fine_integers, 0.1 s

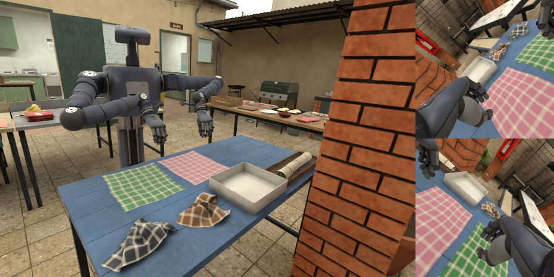R 400 8 175, 7 2 -100, 97 24 7, 22, tips 15 28 124, 21 65 125, 4 66 125, -12 67 122, -28 68 109. L 402 257 172, 7 -2 -100, -98 17 -7, 23, tips 15 -28 125, 21 -66 125, 4 -66 125, -13 -66 121, -28 -68 109. Base. Camera 1327 -368 529, -77 55 -32, 57 82 4
40019,787,17488,19031,24409,920,2200,1507,2834,12381,2126,6507,12504,423,6562,12489,-1233,6658,12194,-2792,6801,10944,40175,25748,17184,-19906,23721,-873,2267,1488,-2824,12453,2106,-6578,12506,385,-6604,12531,-1265,-6634,12137,-2761,-6836,10898,0,0,0

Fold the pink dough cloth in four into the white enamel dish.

40003,740,17498,19033,24411,934,2242,1518,2803,12388,2124,6525,12508,412,6618,12506,-1235,6651,12194,-2783,6787,10942,40190,25695,17220,-19904,23719,-859,2274,1500,-2794,12459,2102,-6516,12503,387,-6572,12515,-1268,-6606,12139,-2767,-6819,10897,275,10,721
